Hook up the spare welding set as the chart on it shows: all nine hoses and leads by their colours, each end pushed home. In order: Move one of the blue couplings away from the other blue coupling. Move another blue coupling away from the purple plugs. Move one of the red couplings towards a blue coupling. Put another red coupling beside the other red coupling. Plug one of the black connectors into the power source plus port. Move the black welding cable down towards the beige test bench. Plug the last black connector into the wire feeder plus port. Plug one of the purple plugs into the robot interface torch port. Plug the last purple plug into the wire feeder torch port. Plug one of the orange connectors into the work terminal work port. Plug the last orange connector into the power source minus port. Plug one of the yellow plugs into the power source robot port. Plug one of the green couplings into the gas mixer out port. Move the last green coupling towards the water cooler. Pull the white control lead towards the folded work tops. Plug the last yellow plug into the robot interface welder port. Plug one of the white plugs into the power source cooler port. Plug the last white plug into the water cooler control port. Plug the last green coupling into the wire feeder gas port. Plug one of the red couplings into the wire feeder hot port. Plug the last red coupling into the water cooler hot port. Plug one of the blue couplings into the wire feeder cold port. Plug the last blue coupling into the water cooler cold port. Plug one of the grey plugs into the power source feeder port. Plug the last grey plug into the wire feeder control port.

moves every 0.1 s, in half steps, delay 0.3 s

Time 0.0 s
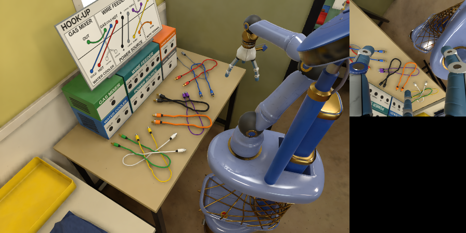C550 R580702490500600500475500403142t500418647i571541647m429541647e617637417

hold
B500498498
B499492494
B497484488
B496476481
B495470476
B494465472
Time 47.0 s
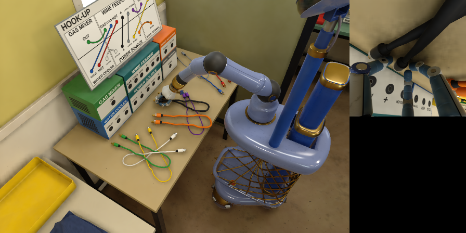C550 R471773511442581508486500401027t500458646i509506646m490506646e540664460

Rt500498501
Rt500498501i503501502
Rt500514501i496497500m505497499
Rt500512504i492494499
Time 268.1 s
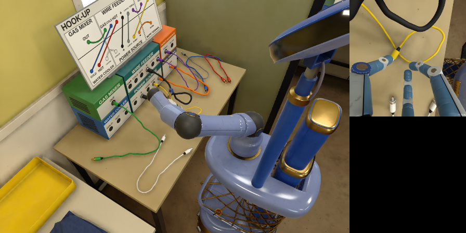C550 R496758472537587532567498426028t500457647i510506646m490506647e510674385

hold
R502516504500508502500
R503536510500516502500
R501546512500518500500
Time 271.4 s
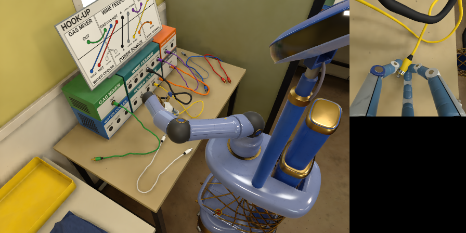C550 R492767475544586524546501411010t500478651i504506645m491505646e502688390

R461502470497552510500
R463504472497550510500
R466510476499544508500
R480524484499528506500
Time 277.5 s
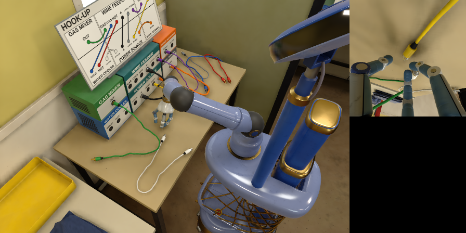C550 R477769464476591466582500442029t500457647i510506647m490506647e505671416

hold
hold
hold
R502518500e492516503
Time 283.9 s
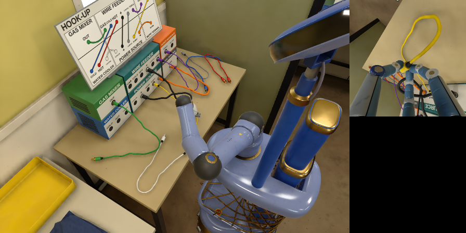C550 R516750463514587547404500528009t500482648i504509646m494508646e525691354

B500461500
B499453500
B499447500
Rt499537475i470470463 B500445500
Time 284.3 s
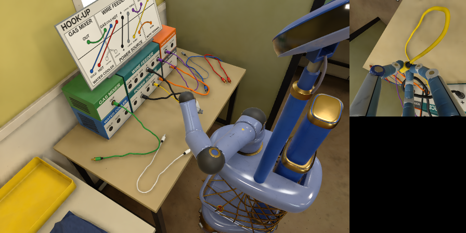C550 R520750470514587547404501528009t500482648i504509646m494508646e529691360

B500445501
B499448501
B499454500
B500463500
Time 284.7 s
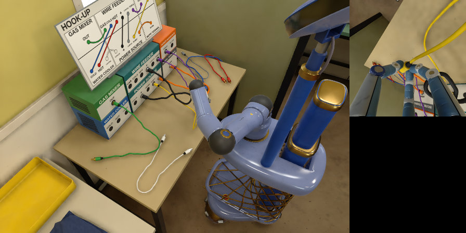C550 R531750487514587547404500528009t500482648i504509646m495508646e540691378

B500474500
B500486500
hold
hold
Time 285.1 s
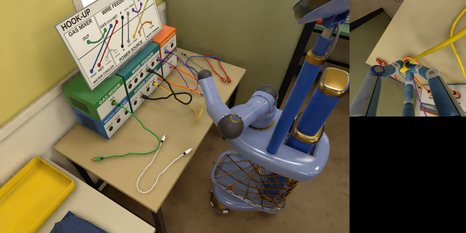C550 R541750504514587547404500527009t500482648i505509647m495508646e551691395

hold
Rt499537475i470470463
Rt499537475
Rt499537475
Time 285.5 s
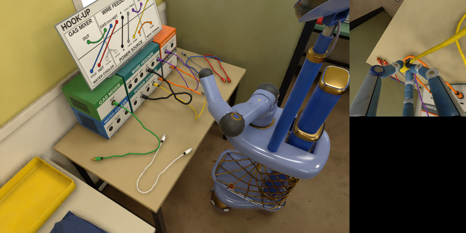C550 R543750507514587547404501527009t500482648i505509647m495508646e553691398

Rt499537475
Rt499537475
Rt499537475
Rt499537475
R504492517500494500500t499537475
R508478541500484500500t499537475i470469463
R513464568500472500500t499537475
R519450590502462500500t499537475
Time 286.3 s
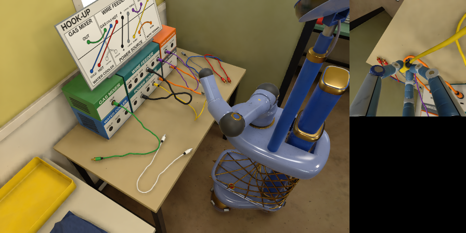C550 R543750507514587547404501527009t500482648i505509647m495508646e553691398

R521444605502456500500t499537475
R521440611502454502500t499537475
R513442610502452502500t499538476
R499446610502448500500t499538476
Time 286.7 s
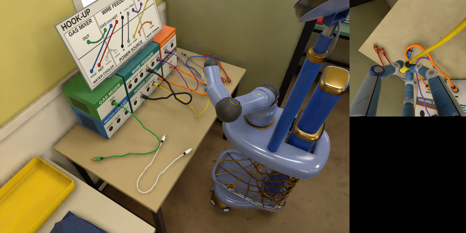C550 R545743521504587549400501508009t500482648i505508647m495508646e548676410

R471452604502444500500t499538475i470470463
R444462595502440500500t499538475
R423470584502440502500t498538475
R410474577502440502500t498538476
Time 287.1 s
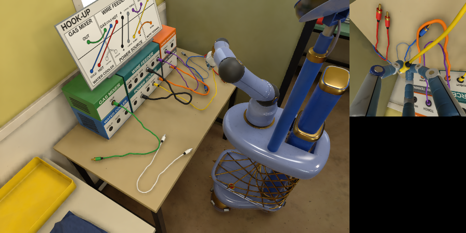C550 R547731545486587547404500472008t500482649i505508647m495508646e553651438

R404478572502442502500t498538476
R402484568502444502500t498538475i471470464
R409496563500458502500t498538475
R418512554500478502500t498538475
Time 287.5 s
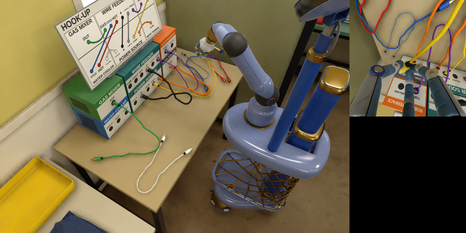C550 R532725564468588536425500434008t500482649i505508647m495508646e557644464

R429518541502490502500t498538475
R442512532t498538475
R462504520t498538475
R481502508t498538475
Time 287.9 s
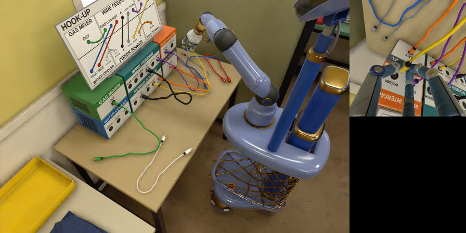C550 R512724577459588525448500414008t500482649i505508647m495508646e551653483

R496500502500500502500t498538475i471469464
Rt498538475
Rt498538475
Rt498538475
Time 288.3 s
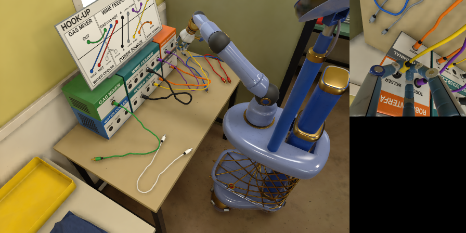C550 R504726582459588525450501414008t500482649i505508647m495508646e547658488

R494500501498504498500t498538475
R483500504497512494500t498538475
R477500508497512494500t498538475
R477502510496506496500t498538475
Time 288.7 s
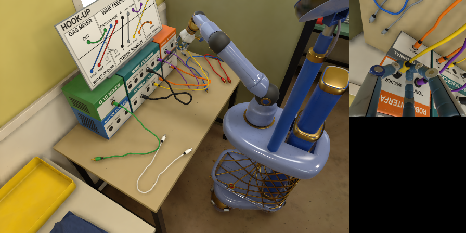C550 R504726582458587525450500414008t500482649i505508647m495508646e547658488

R485500512t498538475
R487500509t498538475
R489498507t498538475
R489500509t498538475
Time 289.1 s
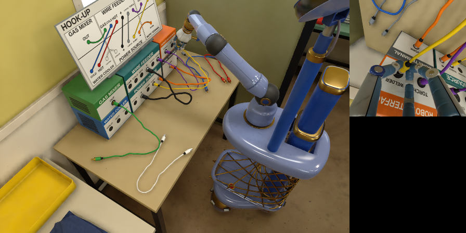C550 R500726583463590525444500417008t500481649i505508647m495508646e544663489

R489500507t498538475
Rt498538475m532476465
Rt498538475
Rt498538475
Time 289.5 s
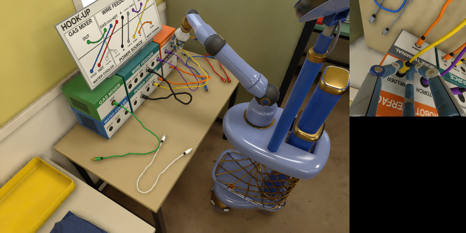C550 R498726585464590525444500417008t500481649i506508647m496508646e543665492

Rt498538475
Rt498538475
Rt498538475
R490500503500504500500t498538475
R481498508500510500500t498538475
R477498512500510500500t498538475
R477500512t498538475i468471463m530476466
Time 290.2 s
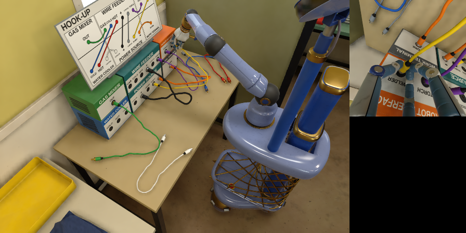C550 R497726586464590525443500418008t500481649i506507647m496508646e543665492

R481502508502502502500t500539474i463478463
R483500506502502502500
R488500503502498502500
R496502500502494502500
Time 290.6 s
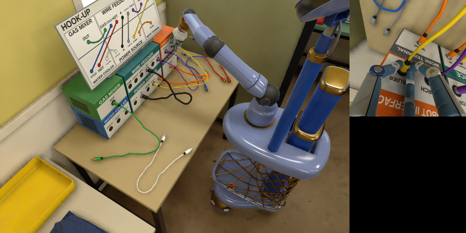C550 R495726587466590526438500422009t500481649i509506647m499508645e542668493

R500500498502492500500
R500500496500494500500
R498500498
R494500501
